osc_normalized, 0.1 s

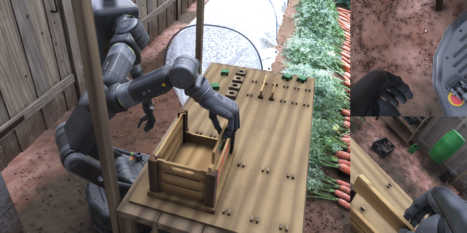R 118 -706 1072, 5 -4 -100, 84 -54 6, 3, tips 15 37 124, 21 57 125, 4 54 125, -13 51 122, -28 52 109. L 170 250 411, -65 5 -76, -76 8 65, 42, tips 15 -18 125, 21 -75 125, 4 -75 125, -12 -76 122, -27 -78 109. Base. Camera -329 -1367 1672, 33 75 -57, 91 -41 -1

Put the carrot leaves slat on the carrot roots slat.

[-0.001, 0.001, -0.024, 0.000, 0.000, 0.000, 1.00, 0.000, 0.000, 0.000, 0.000, 0.000, 0.000, 0.000, 0.000, 0.000, 0.000, 0.000, 0.000, 0.000, 0.000, 0.000, 0.000, 0.000, 0.000, 0.000, 0.000, 0.000, 0.13, 0.000, 0.000, 0.000, 0.000, 0.000, 0.000, 0.000, 0.000, 0.000, 0.000, 0.000, 0.000, 0.000, 0.000, 0.000, 0.000, 0.000, 0.000]
